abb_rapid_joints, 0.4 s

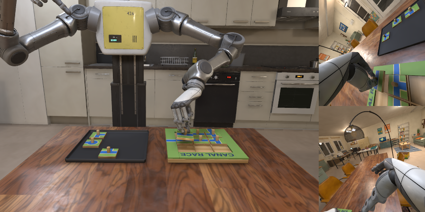R joints 40 44 3 120 -119 80 -112, 594 -149 493, 22 75 -62, 98 -18 13, 104, tips 9 -10 133, 25 112 135, 7 113 135, -11 113 131. L joints 38 62 -69 106 31 -30 17, 642 265 86, 29 13 -95, -60 80 -7, 0, tips 17 -39 134, 17 -61 135, 7 -48 68, -11 -46 61. Torso joints 794. Camera 1333 140 351, -97 5 -25, 5 100 1
T_ROB_R: MoveAbsJ [39.5,44.2,2.9,119.6,-119.4,80.3,-111.7], vmax, fine, tool0;
T_ROB_R: g_MoveTo 103.7;
T_ROB_R: Set_thumb [8.8,-9.9,133.1];
T_ROB_R: Set_index [24.9,112.2,134.9];
T_ROB_R: Set_middle [6.5,112.7,135.4];
T_ROB_R: Set_ring [-11.4,113.1,131.4];
T_ROB_L: MoveAbsJ [38.5,61.7,-68.7,105.6,30.5,-30.1,17.4], vmax, fine, tool0;
T_ROB_L: g_MoveTo 0.2;
T_ROB_L: Set_thumb [16.6,-38.5,133.9];
T_ROB_L: Set_index [17.5,-61.5,135.3];
T_ROB_L: Set_middle [6.9,-48.3,68.3];
T_ROB_L: Set_ring [-10.7,-45.7,60.6];
Set_torso [793.8];

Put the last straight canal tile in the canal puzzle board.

T_ROB_R: MoveAbsJ [39.6,44.3,2.9,119.6,-119.3,80.4,-111.7], vmax, fine, tool0;
T_ROB_L: MoveAbsJ [42.2,64.8,-74.7,97.3,41.4,-19.4,10.1], vmax, fine, tool0;
T_ROB_L: g_MoveTo 0.3;
T_ROB_L: Set_thumb [17.6,-50.3,131.0];
T_ROB_L: Set_index [19.0,-50.9,131.9];
T_ROB_L: Set_middle [6.9,-48.5,67.9];
T_ROB_L: Set_ring [-10.6,-45.1,61.1];
